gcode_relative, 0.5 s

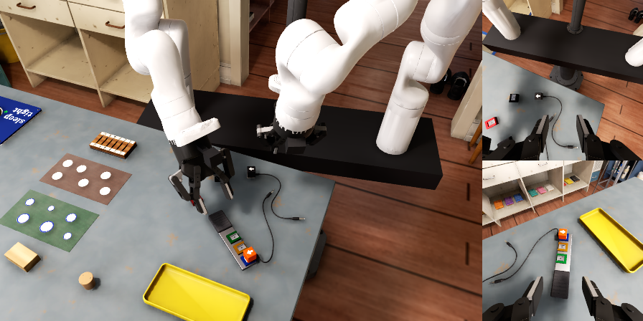R 505 -98 85, 38 44 -82, 75 -66 -1, 56. L 390 35 153, -38 -9 -92, -24 97 0, 41. Camera 993 64 728, -68 -14 -72, -20 98 -1

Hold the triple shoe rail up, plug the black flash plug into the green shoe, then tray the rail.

T1 G91 G1 X0.9 Y7.6 Z-8.2 A1.0 B-1.2 C-6.3 S53.4
T2 G91 G1 X-1.6 Y-6.2 Z-4.6 A-0.2 B0.9 C0.4 S40.7
